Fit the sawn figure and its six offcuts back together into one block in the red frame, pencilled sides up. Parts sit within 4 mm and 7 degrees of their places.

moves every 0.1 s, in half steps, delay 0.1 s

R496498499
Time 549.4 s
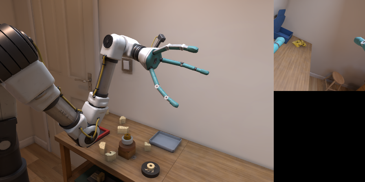C518 R543528376571521432431500428175t500404700i583548700m417548700e451592399

B500505500
B500517500
R493496503 B500534500
B500548500
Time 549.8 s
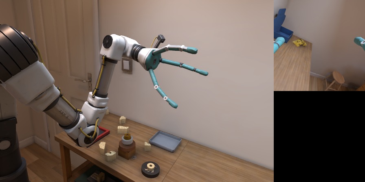C518 R542529377570522433431500428175t500404700i583548700m417548700e449592401

B500556501
B500556501
B500549500
B500535500
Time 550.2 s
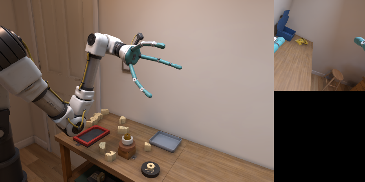C518 R522527396571521433431500427175t500404700i583548700m417548700e433591417

B500516500
hold
hold
hold
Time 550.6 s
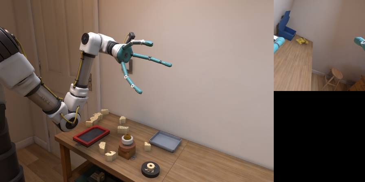C518 R519528398571521432431500428175t500404700i583548700m417548700e428592421

hold
hold
R479486512495504497500t500501500i499500500m501500500 B500500500
R471480514489512495500t500507500i494497500m506497500
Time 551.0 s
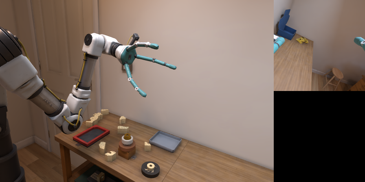C518 R519528398571521432431500428175t500404700i583548700m417548700e428592422

R462474522475524490500t500512500i490494500m510494500
R454470531463536486500t500511500i490494500m509494500
R435460550447550477500t500511500i491494500m509494500
R419452563435560471500t500511500i491494500m509495500e525506476
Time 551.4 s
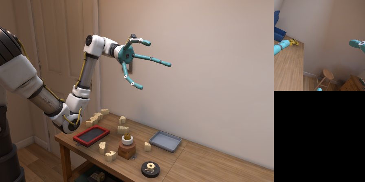C518 R513523401560506420420494440149t500419700i570540700m430540700e428592421

R410448569428568464500t500511500i491495500m509495500e537506468
R403448571423572460500t500504501i494497501m505497501e550504460
R403452571422574455500t500516501i479488501m521488501
R404454574423576453500t500502499i498499499m502499499
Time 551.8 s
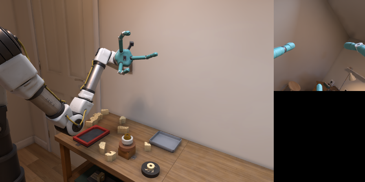C518 R499514409531470410405493469128t500429700i560535700m439535701e431593417

R407458576424578449500t500510499i489494499m511494499
R410462579426580448500t500493499i509505499m491505499
R413470581430582443500e593482434
R416478580436584438500e601474427
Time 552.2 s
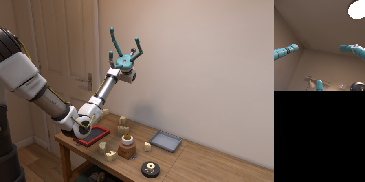C518 R483505421485434426401514508116t500434700i555532700m444532700e441592410

R419488580442584430500
R421500577452582422500i501501500
R422512572461578413500
R423524568468572404500
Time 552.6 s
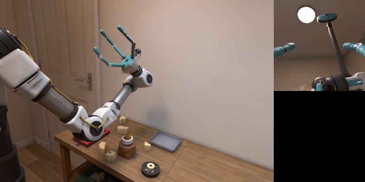C518 R468504435436432464423553537126t500430699i560535700m440534700e456588400

R426534563474566398500
R431542564477562393500e605410427
R435548564482558390500e607394414
R438554567484556388500e602386411
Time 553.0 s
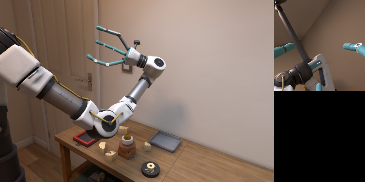C518 R455511448404472499475586545126t500430699i560535700m440534700e471578390

R444560566486554388500e596376406
R445566567489552387500e578382421
R448572566492548387500
R451576566495548389500
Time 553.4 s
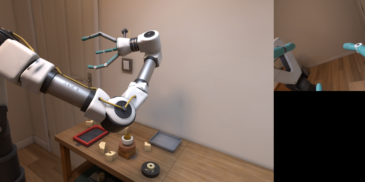C518 R447525460408529526537585537126t500430699i560535700m440534700e486561378

R452582564499546391500
R455586561503544395500
R458590556508542398500
R464594551514538404500
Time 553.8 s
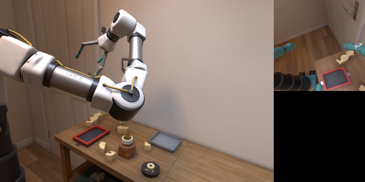C518 R443541470446573542584550521126t500430699i560535700m440534700e492548374

R473590542517534417500
R480582535519526428500
R487566525519520442500
R492554519517514456500
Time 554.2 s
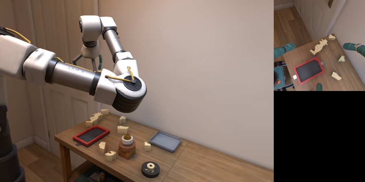C518 R442556478489583554599508507126t500430699i560535700m440534700e494543378

R494538513513510468500
R494526508509506480500
R495514504
hold
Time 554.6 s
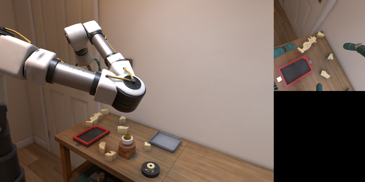C518 R442562480506579560600491502126t500430699i560535700m440534700e493544380

hold
R497500500501500498500
hold
hold
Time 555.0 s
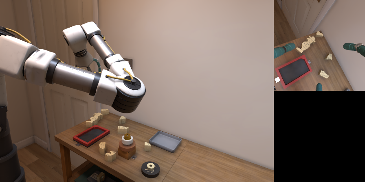C518 R442563480507579561599489501126t500430699i560535700m440534700e493544380

hold
hold
hold
R496496499
R493496500
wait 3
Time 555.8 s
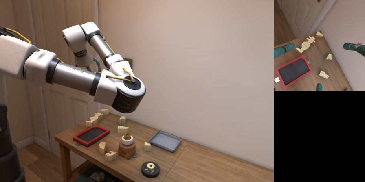C518 R442562480508579561599489501126t500430699i560535700m440534700e493544380

hold
R502506504497502500500t500503500i498499500m502499500
R507514510496502502500t500509500i493496500m507496500
R518530523493506503500t500512500i490494500m510494500
R529546535491508506500t500512500i490494500m510494500
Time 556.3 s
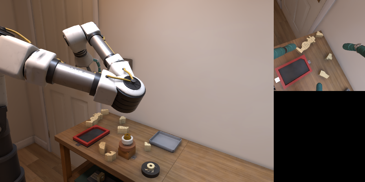C518 R443563481508579561599490501119t500435699i557533700m443533700e493544381

R543566547488512506500t500512500i490494500m510494500
R552580559486514510500t500512500i490494500m510494500
R560594567483518510500t500512500i490494500m510494500
R569606573482520512500t500512500i490494500m511494500
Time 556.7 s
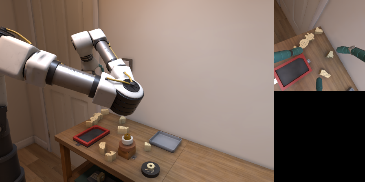C518 R449574488508583555600494496082t500454699i542524700m458524700e491549383

R574616579480522511500t500512500i490494500m511494500
R578622584480524511500t500512500i489494500m511494500
R579626585479524509500t500505500i491495500m505498500e470538560
R579628585479524509500t500504500i495497500m505497500e465538566
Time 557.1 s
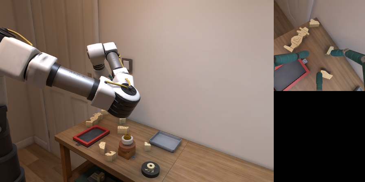C518 R459589498508589546599498486054t500468700i530517700m470517700e489553388

R577626581480524508500t500503499i497498499m504497499
R575620577481524506500t500510498i490494497m512493497
R568612570482522505500t500501500i498499500m502499500
R562602565485520504500t500497501i502501501m498502501
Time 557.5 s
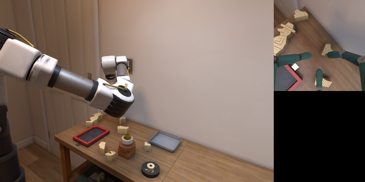C518 R472609510508594534597501474037t500475698i522513698m478512698e483558399

R550590555488516504500
R540576543490514503500
R526558528493510500500m499500500
R517540517
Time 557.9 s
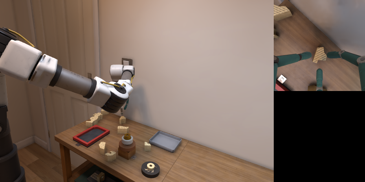C518 R480624518508596526594502465041t500473699i523513699m477514699e478559410

R506522509
hold
R497502500
hold
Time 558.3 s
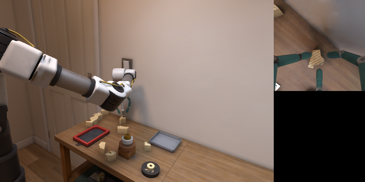C518 R483629520509597524593501462042t500473699i523513699m476514699e476559414

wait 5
R496498499
R494504498
R492510497502502501500
R491522496
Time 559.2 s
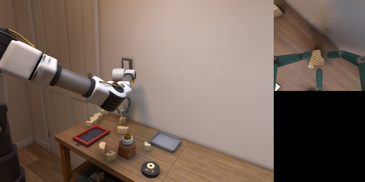C518 R483629520509597524593501462042t500473699i523513699m476514699e476559413

R492532497
R494538498500500500500
R496540499t500502500i498499500m502499500
R497536500t500503499i495497499m505497499
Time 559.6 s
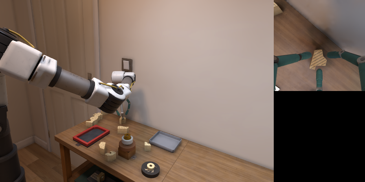C518 R482634520509597524592501462042t500473699i523513699m476514699e475561413

R497528500t500501500i499499500m501499500
R497518500t500503499i497498499m503498499
Rt500500501i501501501m499501501
hold
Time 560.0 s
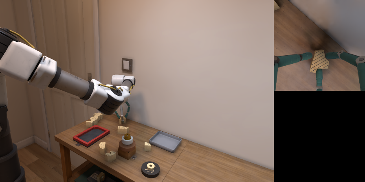C518 R482639520509597524592501462035t500475699i520511699m479512699e474563413

Rt500501501i499500501m501500501
Rt500505500i495497500m504497500
Rt500506500m505497500
Rt500506500i495497500m505497500
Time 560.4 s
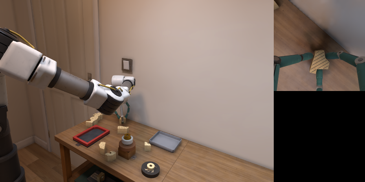C518 R482640520509597524592501462032t500478700i519511700m480511700e473563413

Rt500503499i495497498m505497498
Rt500507497i490494496m510494496
hold
Rm509495497
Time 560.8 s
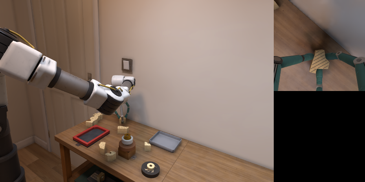C518 R482640520509597524592501462028t500480699i517510700m482510699e473563413

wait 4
R498496499
hold
hold
R498486499
R495476497
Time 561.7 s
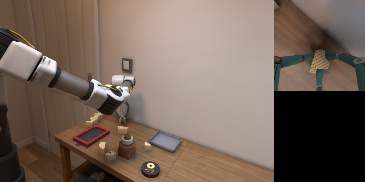C518 R482639520509597524592501462028t500480699i517510699m482510699e474563413

R486460488500502500500e508498489
R473450476500506500500
R450450457500510500500
R427458436497514500500
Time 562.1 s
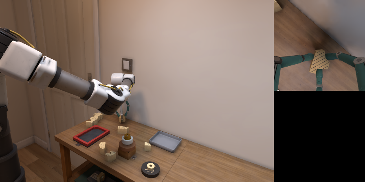C518 R481635519509597524592501461028t500480699i517510699m482510699e475562411

R404472415497518500500
R386484398497522500500
R372492383497526500500e501538430
R362494376497528500500e493544434
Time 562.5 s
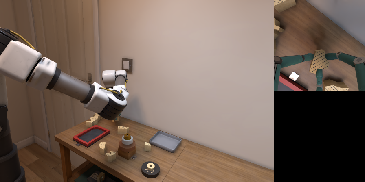C518 R469630508511597523589501454028t500480699i517510699m482510699e477565403

R357498372496528502500e486546441
R359498374496528502500e483544448
R366498378497526500500e488528462
R376498388497524500500e502504480
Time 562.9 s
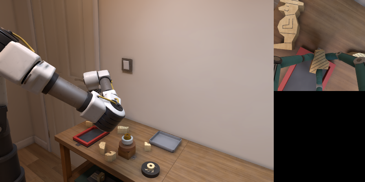C518 R449630489514597520581501441028t500480699i517510699m482510699e476571394

R393500402497522500500m510496497e510490493
R412506420497518500500e513482502
R437510443e511484505
R459510464497508500500e511484505
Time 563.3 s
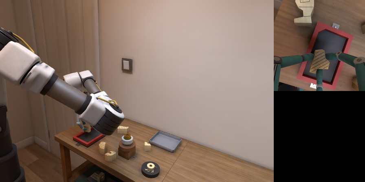C518 R431630471516597518573500431028t500480699i517510699m482511699e476571392

Re508488503
R489504492
hold
hold
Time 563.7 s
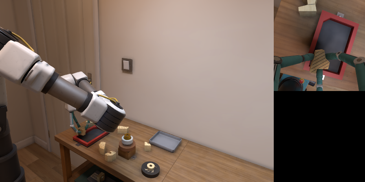C518 R427632468517597517571500430028t500480699i517510699m482511699e477570393

hold
R498506499502502501500
R498514499
R498522499
R497524500502502501500
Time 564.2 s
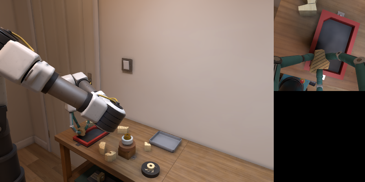C518 R427633468516597517571500429028t500480699i517510699m482511699e477570392

R497522500
R496518502
R496514502
hold
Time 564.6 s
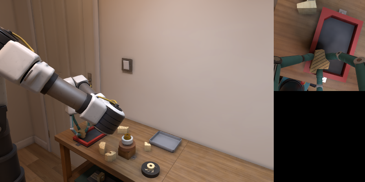C518 R427636468516597517570501429028t500480699i517510699m482511699e476571391

R497504500
hold
R497500500t500505499i490495497m509494497
hold
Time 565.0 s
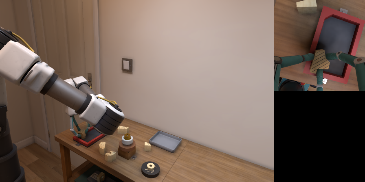C518 R427638468516597517570501428028t500480699i517510699m483511699e476572391

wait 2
Rt500504499i493496498m507496498
Rt500501499i498499499m502499499
Rt500499500i501500500m499500500
Rt500499500i501501500m499500500
Rt500498500i501501500m499501500
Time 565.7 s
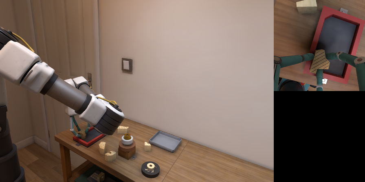C518 R427638468516597517570501429030t500479699i519511700m481512700e476572391

Rt500497500i502501500m498501500
Rt500497500i502501500m497501500
Ri502501500
Rt500499500
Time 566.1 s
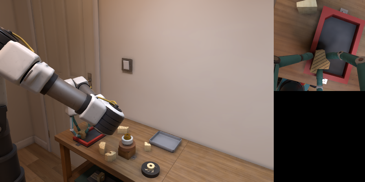C518 R427638468516597517570501429035t500476699i521512700m479513700e476572391

hold
R497496498i501500500
R497488498
R497478500
R499462502
R505454503500502500500t500502501i498499500m502499500
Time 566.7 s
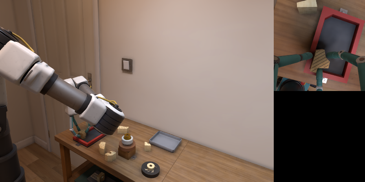C518 R427637468516597517570501429038t500475699i522513700m478513700e476572391

R521454508499510502500t500503500i495497499m505497499
R544462514498518503500t500501500i498499500m502499500
R574474523495530504500
R601484527494540505500
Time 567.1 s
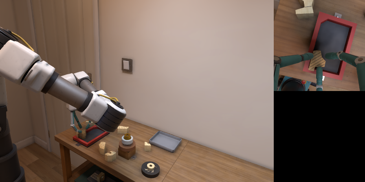C518 R430630469516597516567502426031t500477699i519511699m481511699e478569392

R624492529493550507500
R644494525493558507500
R659496517491566506500
R671496508491572506500
